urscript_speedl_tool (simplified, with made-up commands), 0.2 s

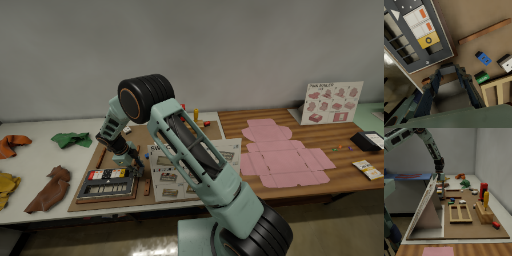R -277 702 364, 17 99 -1, 6 0 100, 43. Base. Camera 780, 0 73 69, 100 0 0

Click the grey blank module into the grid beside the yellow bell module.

speedl(in_tool([0.067, -0.025, -0.158, -0.04, -0.01, -0.21]), a=5)
rq_move(191)
set_base([0.000, 0.000, 0.00])
